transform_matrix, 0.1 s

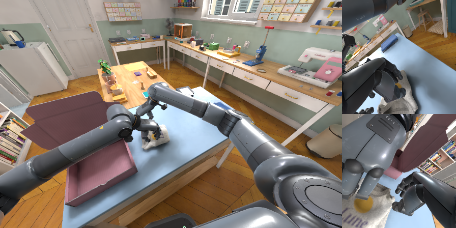R 605 9 89, 0 0 -100, -2 100 0, 23, tips 17 27 124, 25 67 124, 6 67 124, -14 67 121. L 485 -14 92, -1 -1 -100, -27 96 -1, 24, tips 17 -27 123, 25 -67 125, 6 -67 125, -14 -67 121. Base. Head -14 43. Camera 131 -21 579, 71 -18 -68, -25 -97 0
right matrix: -1.000 -0.018 0.003 0.605 -0.018 1.000 0.003 0.009 -0.003 0.003 -1.000 0.089; gripper: 0.023; thumb: 0.017 0.027 0.124; index: 0.025 0.067 0.124; middle: 0.006 0.067 0.124; ring: -0.014 0.067 0.121
left matrix: -0.963 -0.270 -0.011 0.485 -0.269 0.963 -0.011 -0.014 0.013 -0.007 -1.000 0.092; gripper: 0.024; thumb: 0.017 -0.027 0.123; index: 0.025 -0.067 0.125; middle: 0.006 -0.067 0.125; ring: -0.014 -0.067 0.121
base: 0.000 0.000 0.000
head: -0.250 0.750

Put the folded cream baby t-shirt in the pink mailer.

right matrix: -1.000 0.009 0.003 0.605 0.009 1.000 0.003 -0.008 -0.003 0.003 -1.000 0.089; index: 0.026 0.067 0.124; ring: -0.015 0.067 0.121
left matrix: -0.972 -0.236 -0.011 0.485 -0.236 0.972 -0.010 -0.028 0.014 -0.007 -1.000 0.092; thumb: 0.017 -0.026 0.124
base: 0.000 0.000 0.032
head: -0.248 0.749
